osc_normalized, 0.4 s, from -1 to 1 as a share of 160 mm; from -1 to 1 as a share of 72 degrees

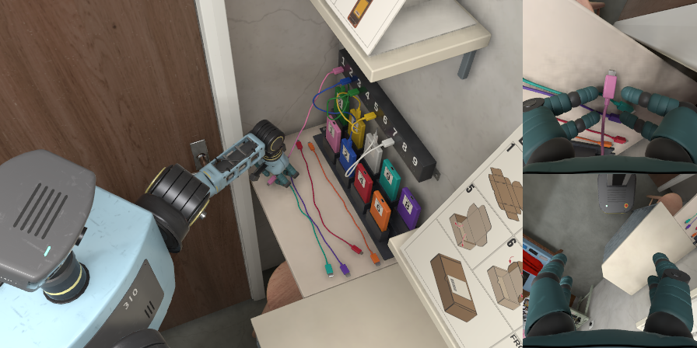R 330 -81 565, 0 0 -100, 0 100 0, 112, tips 19 -66 131, 19 66 131, -19 66 131, -19 -66 131. L 28 657 8, -1 16 -99, -98 21 4, 24, tips 19 20 109, 19 -21 109, -19 -20 109, -19 20 109. Base. Camera 502 -124 1240, -34 50 -80, 87 49 -6

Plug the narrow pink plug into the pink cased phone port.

[0.000, 0.000, 0.000, 0.000, 0.000, 0.000, -1.00, 0.000, 0.000, 0.000, 0.000, 0.000, 0.000, 0.000, 0.000, 0.000, 0.000, 0.000, 0.000, -0.002, 0.006, -0.022, 0.000, 0.000, 0.000, 0.62, 0.000, 0.007, 0.013, 0.000, -0.011, 0.014, 0.000, -0.012, 0.014, 0.000, 0.011, 0.014, 0.000, 0.000, 0.000]
